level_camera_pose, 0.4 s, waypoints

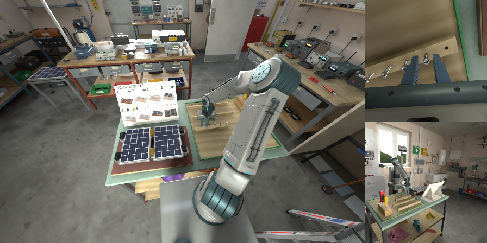R 152 663 538, 0 100 -1, -100 0 9, 24. Base. Camera 736, 0 76 65, 100 0 0
R538666385500600499400500509024 B500500500

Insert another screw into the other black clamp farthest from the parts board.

R538666385501600499400501509000
